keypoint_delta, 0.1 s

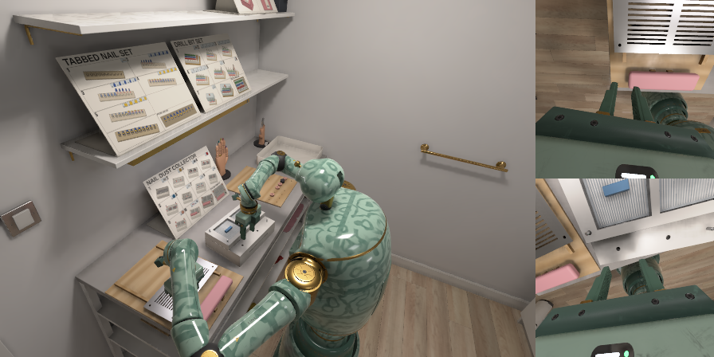R -26 829 854, 0 100 0, 55 0 83, 50. L -197 823 536, 0 100 -1, 59 1 81, 25. Base. Camera 971, 4 55 84, 100 -7 0

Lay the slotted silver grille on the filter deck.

R496496499502501499497501502 L496498500502499499499499502 B500500500
